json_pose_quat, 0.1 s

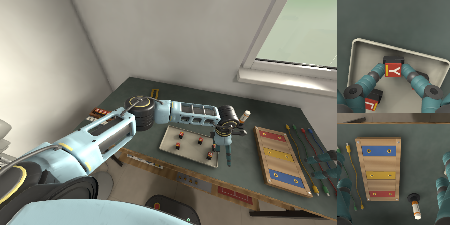R 325 -377 1052, 0 0 -100, 0 100 0, 112, tips 19 -66 131, 19 66 131, -19 66 131, -19 -66 131. L 446 -145 829, 4 -20 -98, -98 -21 0, 112, tips 19 92 115, 19 -92 115, -19 -17 135, -19 16 134. Base. Head 17 48. Camera 128 21 1361, 64 20 -74, 30 -95 0
{"right": {"position": [0.325, -0.377, 1.052], "rotation": [0.001, 0.000, -1.000, -0.001], "gripper": 0.112, "thumb": [0.019, -0.066, 0.131], "index": [0.019, 0.066, 0.131], "middle": [-0.019, 0.066, 0.131], "ring": [-0.019, -0.066, 0.131]}, "left": {"position": [0.446, -0.145, 0.829], "rotation": [0.066, 0.775, -0.624, 0.080], "gripper": 0.112, "thumb": [0.019, 0.092, 0.115], "index": [0.019, -0.092, 0.115], "middle": [-0.019, -0.017, 0.135], "ring": [-0.019, 0.016, 0.134]}, "base": [0.000, 0.000, 0.000], "head": [0.303, 0.837]}

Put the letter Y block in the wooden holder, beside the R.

{"left": {"position": [0.447, -0.128, 0.876], "rotation": [0.065, 0.795, -0.598, 0.080], "index": [0.019, -0.092, 0.116], "middle": [-0.019, -0.004, 0.131], "ring": [-0.019, 0.004, 0.131]}}
